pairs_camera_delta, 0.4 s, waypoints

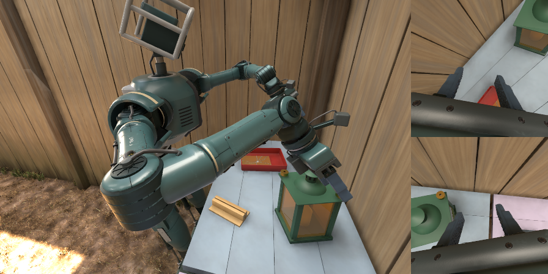R 284 110 434, 63 76 16, -4 23 -97, 60. L 356 -73 783, 59 80 10, -81 59 -2, 60. Base. Camera 614, -6 -89 -45

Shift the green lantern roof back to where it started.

done
